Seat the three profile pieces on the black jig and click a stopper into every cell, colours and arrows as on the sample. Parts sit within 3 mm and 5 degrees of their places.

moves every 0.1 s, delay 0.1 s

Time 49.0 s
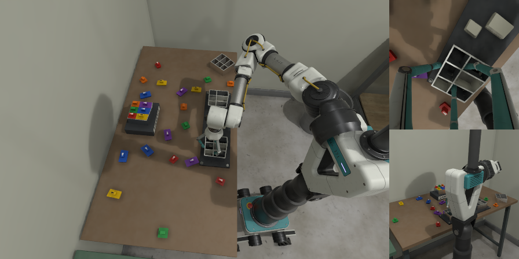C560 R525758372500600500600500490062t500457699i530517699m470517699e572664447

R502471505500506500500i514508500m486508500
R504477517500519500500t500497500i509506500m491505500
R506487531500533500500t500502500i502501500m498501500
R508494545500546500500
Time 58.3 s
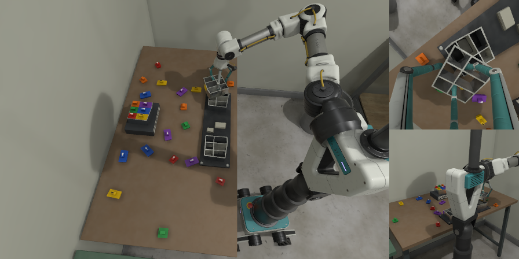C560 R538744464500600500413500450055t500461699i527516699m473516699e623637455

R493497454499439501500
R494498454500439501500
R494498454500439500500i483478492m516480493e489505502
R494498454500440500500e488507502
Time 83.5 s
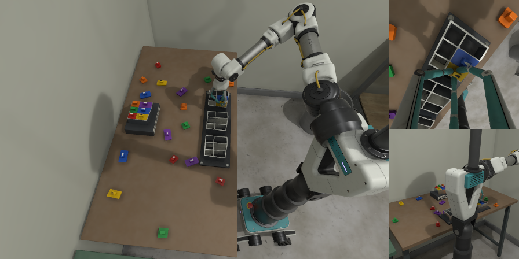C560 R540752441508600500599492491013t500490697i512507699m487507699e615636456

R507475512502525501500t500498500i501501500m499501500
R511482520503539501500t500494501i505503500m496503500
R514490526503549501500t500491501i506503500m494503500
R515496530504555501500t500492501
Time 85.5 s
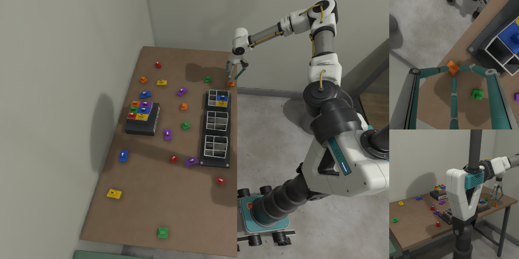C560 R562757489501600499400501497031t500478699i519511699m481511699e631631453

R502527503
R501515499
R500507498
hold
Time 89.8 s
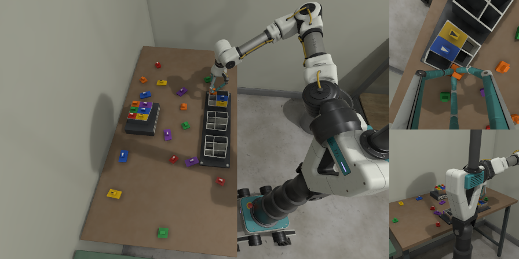C560 R533752462494600500401494509009t500492698i510506699m489506698e619636456

R501507499
R501506499
hold
hold
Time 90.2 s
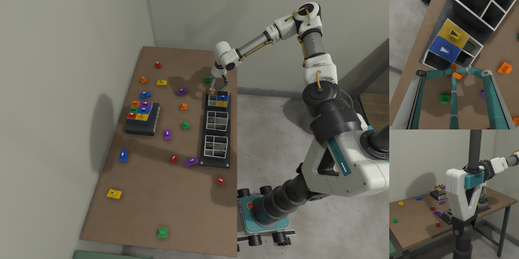C560 R533754461494600500401494509009t500493698i510506699m489506698e618636456

hold
R500501499500499499500t500506498i489495496m511495496
R500498499t500499500i499500500m500500501
R500491499i501500500m499500500
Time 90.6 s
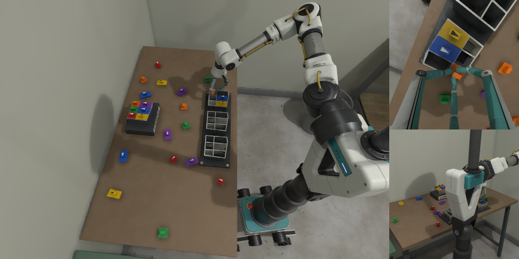C560 R533754462494600500400494508010t500492698i511507699m488507699e618636456

R500484499500502500500t500499500i501501500m499501500
R495477500500508500500t500498500i501501500m499501500
R488475501499516500500t500498500i501501500m498502500
R476481504498530499500t500489500i506504500m493504500
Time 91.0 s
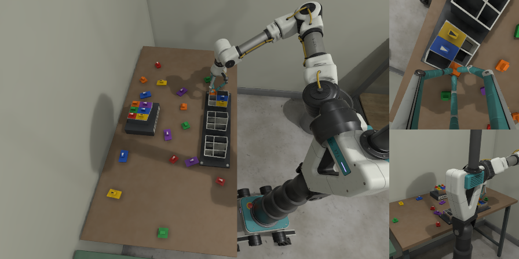C560 R532749462494600500401494513014t500489698i513508699m487508699e619635456

R467491506498542499500t500489501m494503500
R460497508498550498500
R458499509498553498500
R457498509498554499500
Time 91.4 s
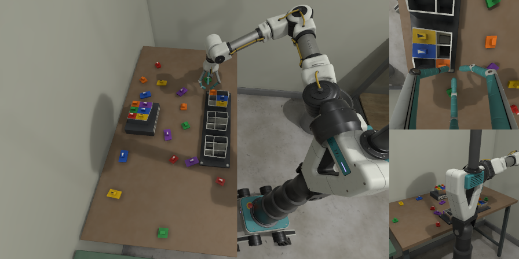C560 R520746465496600500419497559031t500478699i519511699m481511699e612639456

R458498509499554499500
R458498509499554499500
R458499508499554499500
R458502509499554499500
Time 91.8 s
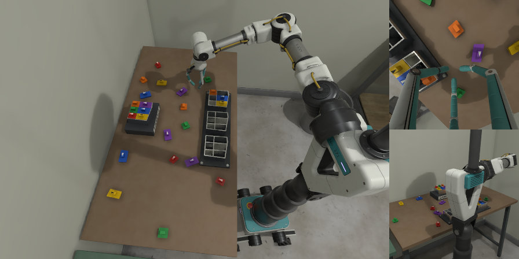C560 R505746468498600499471500596031t500478699i519511699m481511699e597646456

R459506509500554499500e453521488
R460516509501554499500e449522484
R461527508501552499500
R468537506501542499500
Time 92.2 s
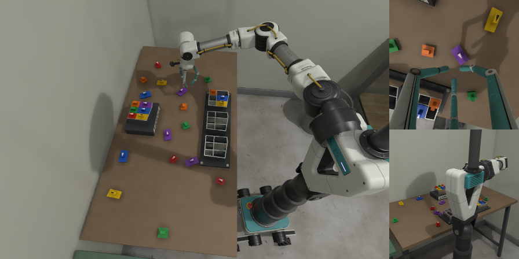C560 R489751472500600499543501590031t500478699i519511699m481511699e577656451

R477540504501531500500
R488535502501518500500
R497526501
R501515500501502501500
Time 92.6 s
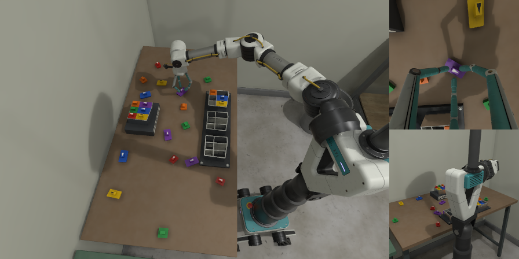C560 R482763473501600499566500575031t500478699i519511699m481511699e568662446

R502507499
hold
hold
hold
hold
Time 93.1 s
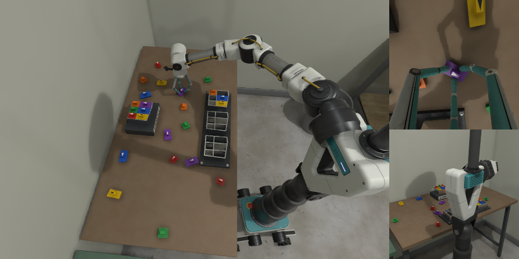C560 R482766474500600500567500575031t500478699i519511699m481511699e566664445

hold
R503497498
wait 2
R502498499
hold
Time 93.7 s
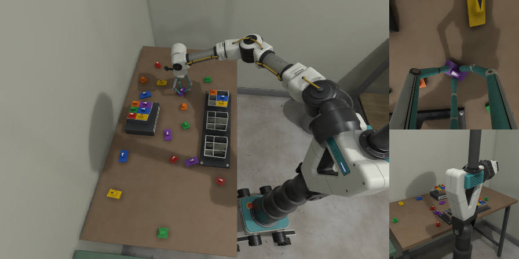C560 R483766474500600500567500575031t500478699i519511699m481511699e567664445

hold
R501499498t500502500i498499500m502499500
Rt500504500i496498500m504498500
R501500498t500504500i496498500
Rt500504500i496498500m504498500
Rt500504500i496497500m503498500
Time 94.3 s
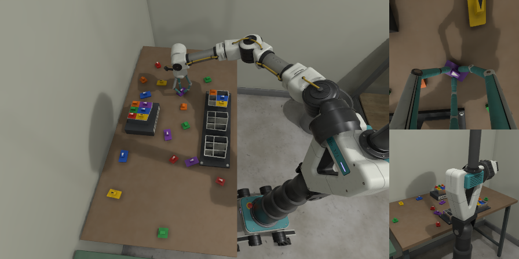C560 R482766474500600500567500575023t500482699i516509699m485509699e567664445

Rt500504500m503498500
Rt500504500i496497500m503498500
Rt500501500i496498500m504498500
Ri499499500m501500500
R502496499t500507498i492495497m508495497
R502489499t500514495i484491493m515491493
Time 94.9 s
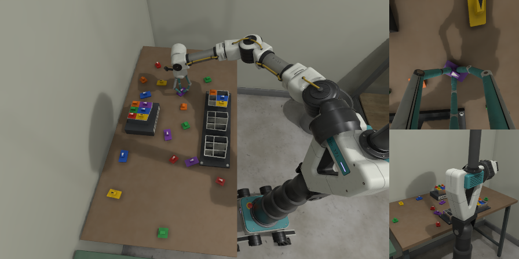C560 R483767474500600500567500575015t500486700i512507700m488507700e567664445

R504479498501497501500t500517494i479488491m520488491
R515465496501487501500t500515494
R528454493500474501500i480489491
R544448490500460501500
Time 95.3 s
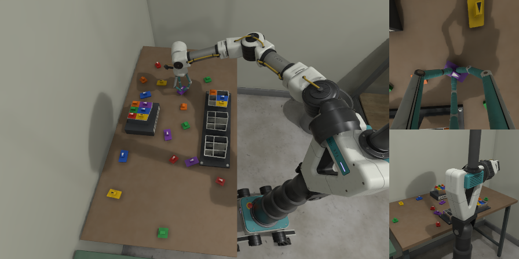C560 R484761473500600501563500578011t500489698i511506699m489506699e570661447

R555450487500449501500
R561461486500442501500
R563473486500439500500
R563486486501439500500e558474507
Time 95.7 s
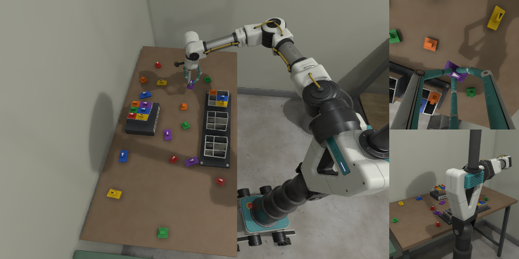C560 R503744469497600501504499600011t500490698i510506699m489506699e597646456

R563494486501439500500t500513496m520490492e555477503
R563498485501440501500
R563499485501440501500
R562500485502440500500
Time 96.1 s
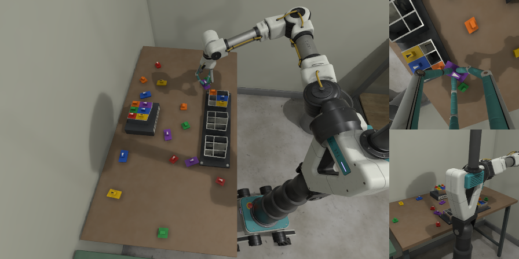C560 R524741465496600501436496577011t500490698i511506699m489506699e618637456

R559500487502442500500
R549507489502452500500
R536514492501465500500e521492494
R520519494500480500500
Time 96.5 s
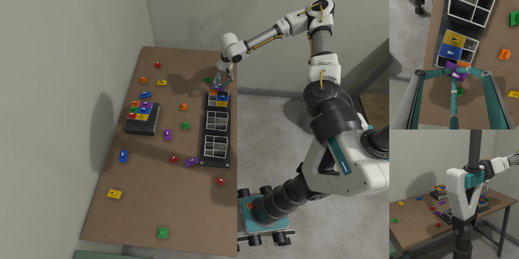C560 R542742461495600501404495527011t500490698i511506699m489506699e630630453

R509519497
R503513499
R500506499t500512495i479489490m520490491
R500501499
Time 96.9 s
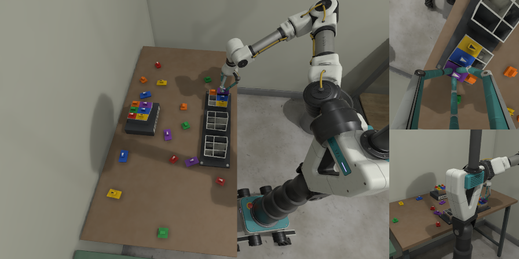C560 R547749460494600500401494510011t500490698i511506699m489506699e632630453

hold
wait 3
R500499498
R499500498
hold
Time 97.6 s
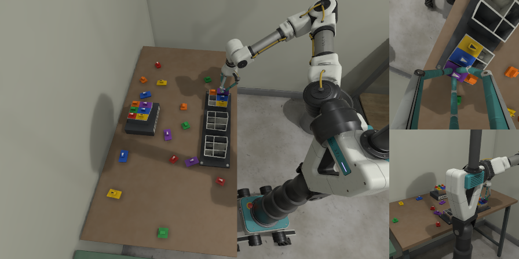C560 R547749460495600500401495510010t500490698i510506699m489506699e631630453

R499499499501500500500t500512496i479490491m521491491
hold
hold
hold
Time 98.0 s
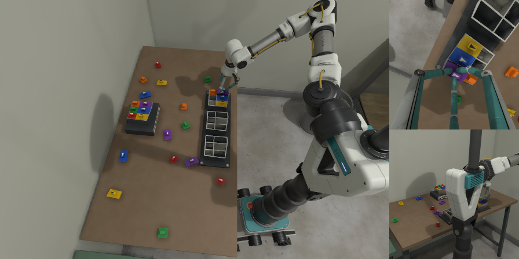C560 R546750460495600501401495510010t500490698i510506699m489506699e631630453

R501501499500499500500
R501503499
R501506499500499500500
R500507499
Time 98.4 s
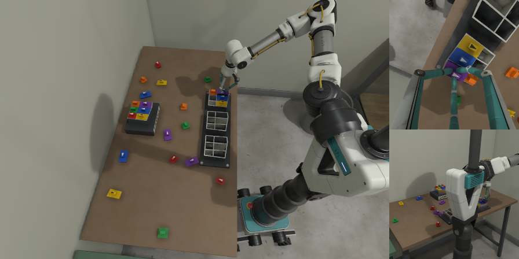C560 R546750460495600500401495509010t500490698i510506699m489506699e630631453

R500508499
R500508499t500511496i478491490
R500506499
R500505499
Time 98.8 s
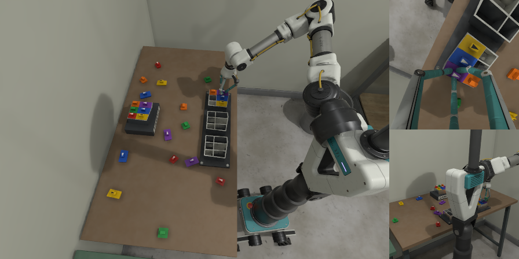C560 R546754460495600500401495509010t500490698i510506699m489506699e629631454

hold
hold
hold
R501500499t500506498i489495496m511496496
R501497499t500500501i500500501m500500501
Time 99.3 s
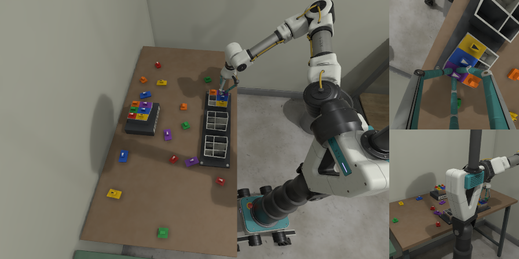C560 R546754460494600501401494509011t500490698i511506699m489506699e628631454

R500491499t500499500i501500500m499500500
R500483501500499500500t500498500i501501500m499500500
R496477507500497500500t500498499i501501499m499501499
R491475517500494500500t500498499i501501499m498502499
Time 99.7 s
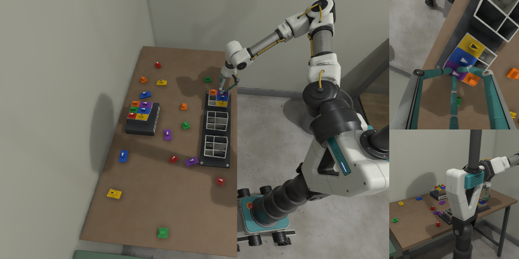C560 R546751461495600500401495508016t500487698i514507699m488507699e629631454

R482482533500489499500t500493500i505503499m494504500e488510504
R475491546501485498500t500493502i506503501e475517507
R469500555501482497500t500494502m496502501e461523509
R469507558501481497500m498501501e454524508
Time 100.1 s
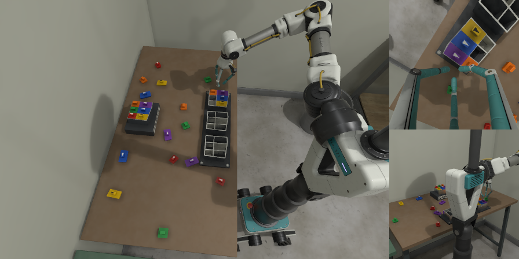C560 R539746475496600500400496492030t500479699i519511699m482511699e624634455

R468517559501480498500e446530507
R470528556501481498500t500499500e440531503
R476537546501484498500
R483540533501488499500
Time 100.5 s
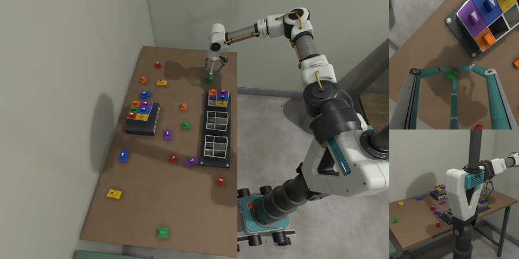C560 R529753493499600499404499472031t500478700i519511700m481511700e610642457

R491535518
R498526507502497500500
R501514501
R502506499
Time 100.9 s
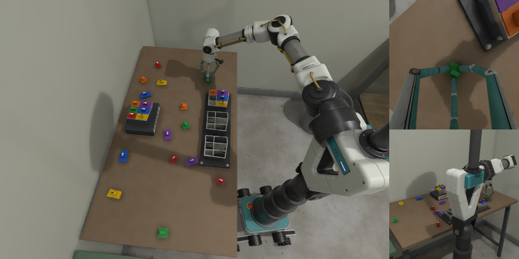C560 R525765500500600499407500464032t500478700i519511700m481511700e597649456

hold
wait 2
R501498498
hold
hold
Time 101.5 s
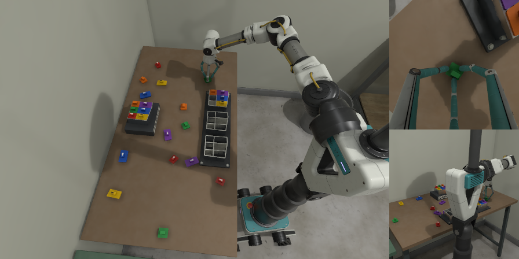C560 R525766500500600500407500464032t500478700i519511700m481511700e596649456

hold
R502498498
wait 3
R502499499t500503500i497499500m502499500
Rt500505500i495498500m504497500
Rt500505500i495497500m504497500
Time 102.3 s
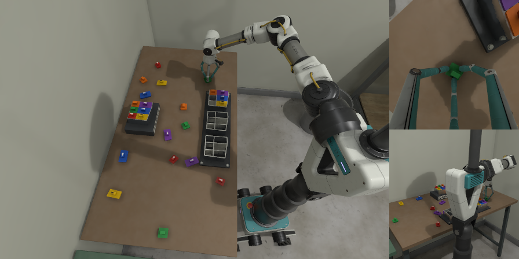C560 R526766500500600500407500464029t500479700i518510700m482511700e596649456

Rt500505500i496497500m504498500
Rt500505500i496497500m505498500
Rt500505500i495497500m505498500
Rt500505500i495497500m504497500
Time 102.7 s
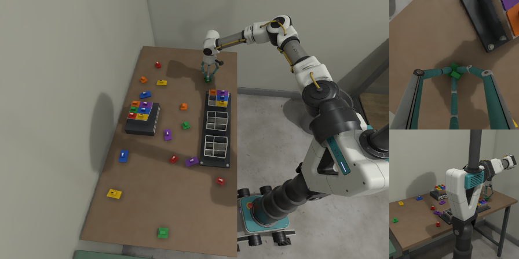C560 R526766500500600500407500464016t500486700i512507700m487507700e596649456

Rt500502499i497499499m502499499
Rt500507497i490495496m510495496
R501497498t500513495i483490492m518490492
R501490498t500516494i479488490m522488490
R502480495500501500500
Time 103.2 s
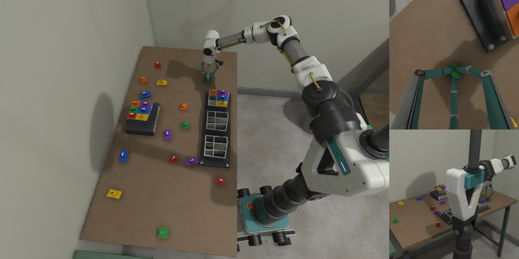C560 R526766500500600500407500464011t500489699i511506699m488506699e596649456

R504466483500504501500i479489491
R506455468500508501500
R508449451500513502500t500513495
R509449438500517502500e541480500
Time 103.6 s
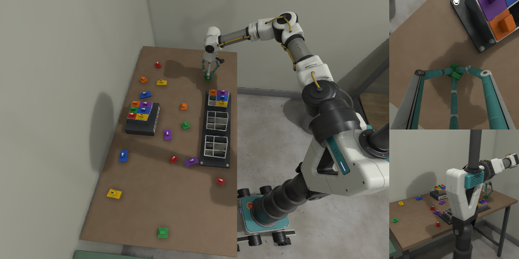C560 R527755494499600500405499470010t500490698i510505699m489506699e607642457

R510461431499519502500e538484498
R510474429499519502500e528490498
R510488430499519502500
R509496433498518502500
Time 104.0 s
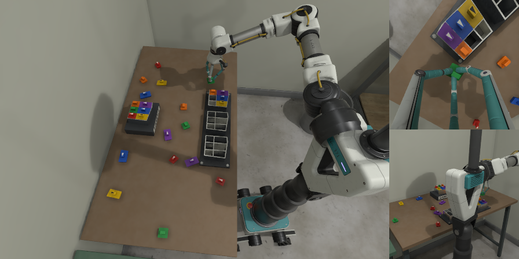C560 R529743474497600501401497489010t500490698i510505699m489506699e617638456

R508506444498515502500
R506514459498511501500i478490490m521489491
R504518476499506501500
R502519489
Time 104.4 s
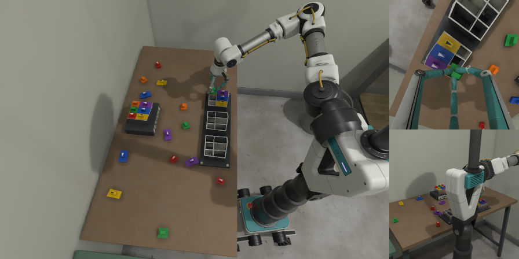C560 R532745453494600501401494509010t500490698i510506699m489506699e621635456

R501513496
hold
R501501499m522490491
hold
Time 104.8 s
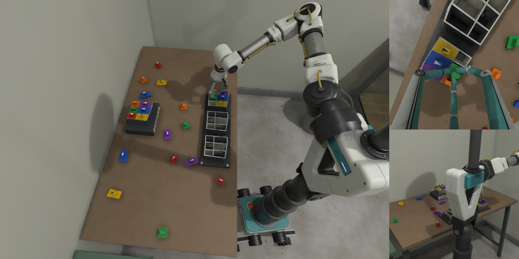C560 R532749451494600501401494510010t500490698i510506699m489506699e619636456

hold
hold
R499501499500500499500
R498503499500500498500
R498506499
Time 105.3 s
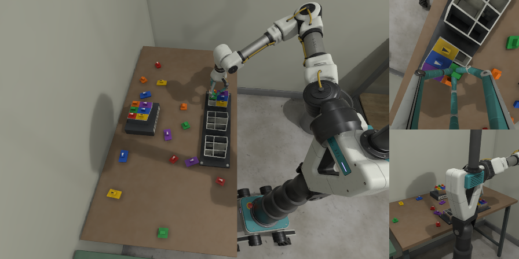C560 R532750451495600500401495510010t500490698i510506699m489506699e618636456

R499508499
R501509499
R501508499
R501507499
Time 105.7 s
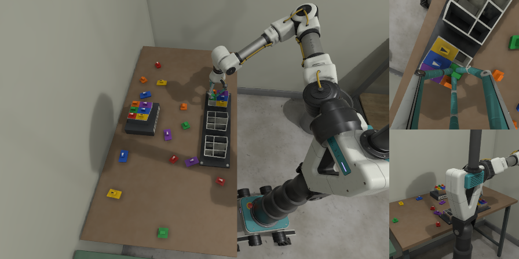C560 R531752451496600500401496510010t500490698i510506699m489506699e617637456

R500505499
R501504499t500512496i477491490m523491490
hold
Ri478491491m522491491
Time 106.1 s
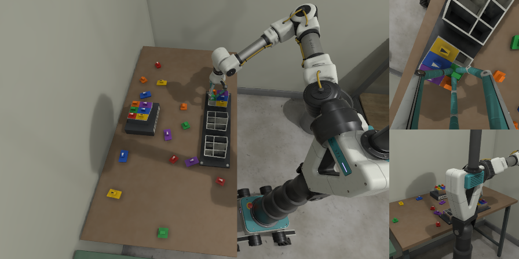C560 R531754451496600501401495510009t500491698i510506699m489506699e616637456

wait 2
R500501499t500506498i488496496m511496496
R500498499t500499500i499500500m500500501
R500491499i501500500m499500500
R499484499500501500500t500499500i501500500m499500500
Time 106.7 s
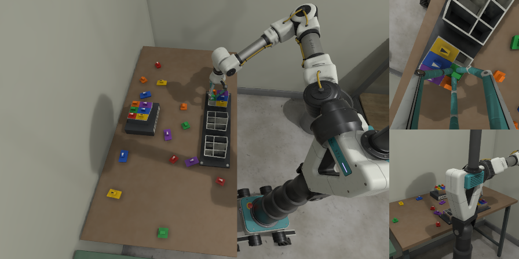C560 R531754451496600500401496510012t500489698i511506699m488507699e616637456

R493477498500507500500t500498500i501501500m499501500e502503500
R484475496500515500500t500498500i501502500m498502500
R470482493499528499500t500492500i506504500m494504500
R458491491498539499500t500492501i506504500
